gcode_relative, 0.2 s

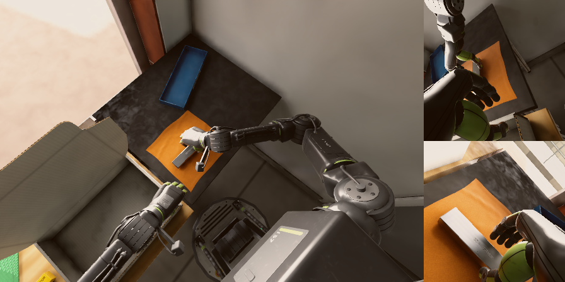R 470 -88 42, 0 -1 -100, 94 34 0, 47, tips 15 16 124, 21 78 126, 4 77 125, -12 78 122, -27 80 109. L 335 88 117, 0 0 -100, -31 95 0, 34, tips 15 -22 125, 21 -71 125, 4 -71 125, -12 -72 122, -28 -74 109. Base. Camera 257 48 835, 22 -26 -94, -66 -75 5

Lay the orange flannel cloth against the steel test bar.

T1 G91 G1 X-8.6 Y-9.5 Z5.3 A0.4 B0.2 C7.7 S45.0
T1 M100 (thumb) 0.0 1.9 0.0
T1 M100 (index) 0.0 -1.0 0.0
T1 M100 (little) 0.0 -1.1 0.0
T2 G91 G1 X3.0 Y-11.0 Z-2.1 A0.0 B0.0 C0.0 S33.2
